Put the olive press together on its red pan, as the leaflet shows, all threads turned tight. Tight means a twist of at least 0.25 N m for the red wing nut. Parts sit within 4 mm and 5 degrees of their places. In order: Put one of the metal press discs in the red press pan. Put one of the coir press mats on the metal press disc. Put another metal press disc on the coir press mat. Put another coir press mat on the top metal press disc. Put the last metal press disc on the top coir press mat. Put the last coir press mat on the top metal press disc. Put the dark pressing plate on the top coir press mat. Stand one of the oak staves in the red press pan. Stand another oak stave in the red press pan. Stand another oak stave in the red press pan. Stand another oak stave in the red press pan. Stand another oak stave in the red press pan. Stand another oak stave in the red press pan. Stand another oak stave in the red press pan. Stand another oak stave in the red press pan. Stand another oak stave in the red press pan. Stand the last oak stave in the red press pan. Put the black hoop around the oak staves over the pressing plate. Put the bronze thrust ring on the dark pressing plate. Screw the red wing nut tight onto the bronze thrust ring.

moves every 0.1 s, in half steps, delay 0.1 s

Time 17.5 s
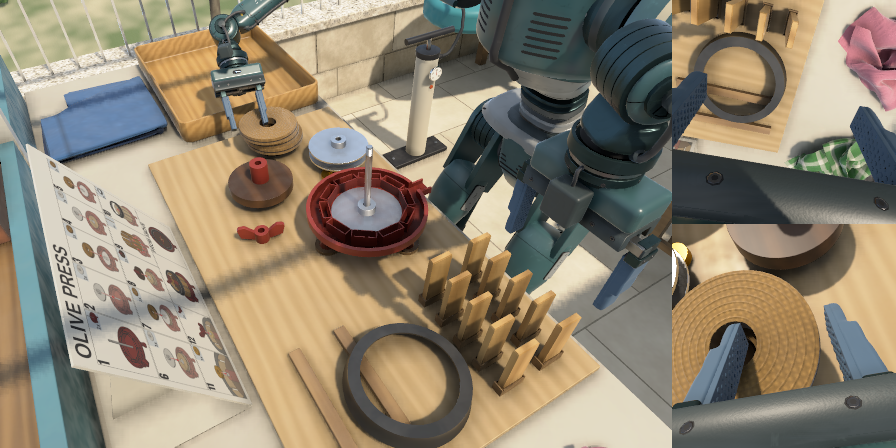C545 R452653479525567430406500466051e498586550 L558598335500600501550500414110e631529343

R500500500500500500460
R500502500500500500490
R500502500500500500490
R500502500500500500490
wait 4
R500494500
R503484497
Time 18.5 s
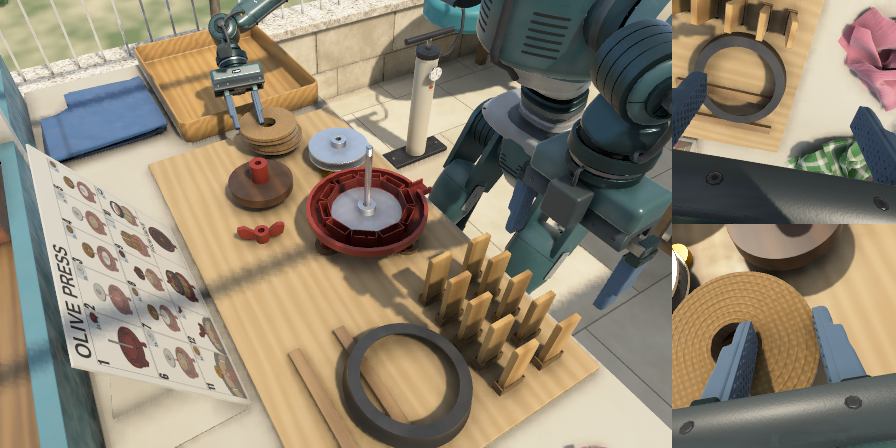C545 R451652479525567430406500466043e498586550 L558598335500600501550500414110e631529343

R511466486
R523452472
R536442451e504470513
R549440435e504474510
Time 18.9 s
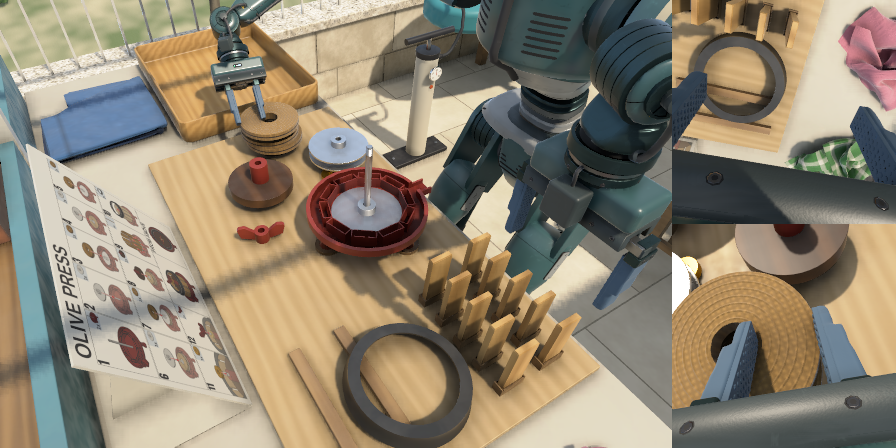C545 R454645474525567430406500467043e499582552 L558598335500600501550500414110e631529343

R556440426e501482504
R560440421e496488496
R560440418500498500500e492486491
R560442418e487486487
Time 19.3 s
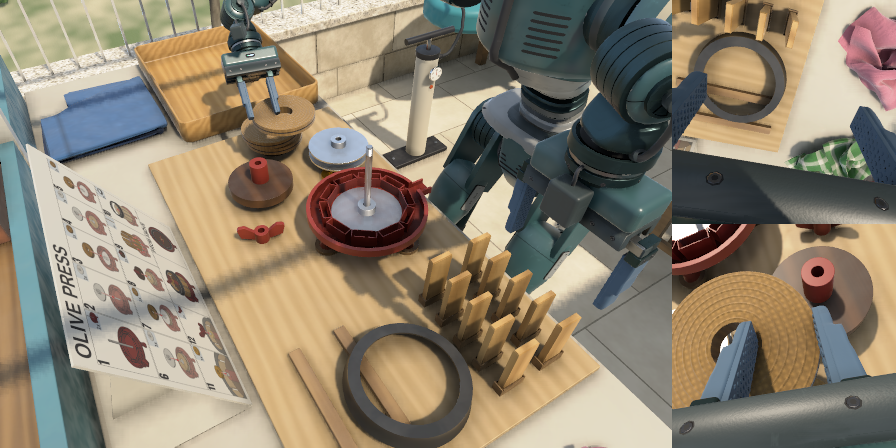C545 R466633459525567430406500467043e499579552 L558598335500600501550500414110e631529343

R560442418e483486480
R560440421e480486474
R560440421500500500500e475482463
R560444421e472480457
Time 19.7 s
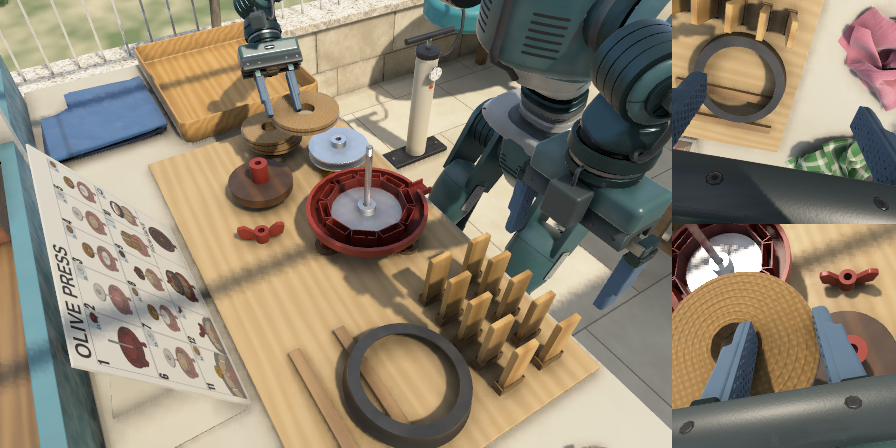C545 R478621442525567430406500466043e494575547 L558598335500600500550500414110e631529343

R560450418
R562458417
R563472413
R563488413
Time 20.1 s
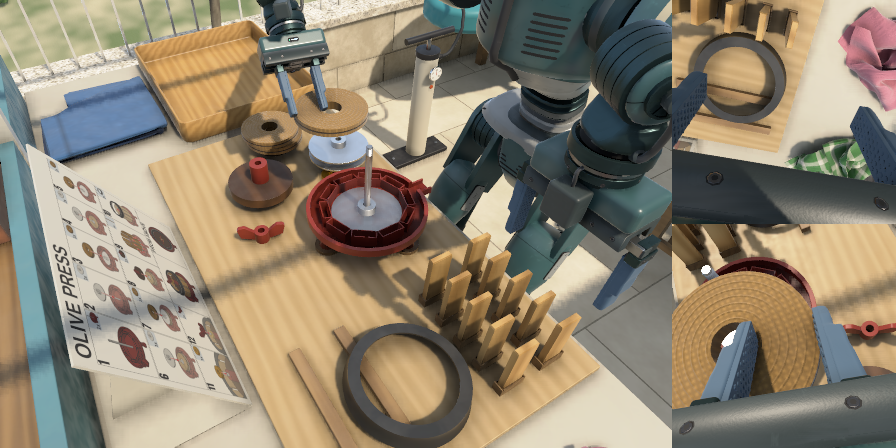C545 R491611424525567430406499466043e488571534 L558598335500600501550500414110e631529343

R556504426
R543516444
R526532466e490500462
R511550483
